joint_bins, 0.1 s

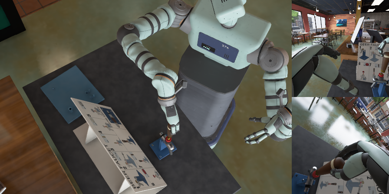R joints 112 44 -69 81 115 -80 45, 568 14 285, 2 1 -100, 72 69 2, 25, tips 12 22 104, 20 59 105, 5 60 105. L joints 51 37 34 128 118 -137 107, 457 269 331, 29 -73 -62, -95 -16 -26, 81, tips 13 10 103, 18 -89 104, 3 -89 105. Torso joints 215. Base. Camera 1080 176 1522, -41 -22 -89, -50 86 2

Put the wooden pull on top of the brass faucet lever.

128 127 128 127 128 128 128 31 128 128 128 128 128 128 128 128 128 128 128 128 128 128 128 128 255 128 128 128 128 128 128 128 128 128 128 128 128 128
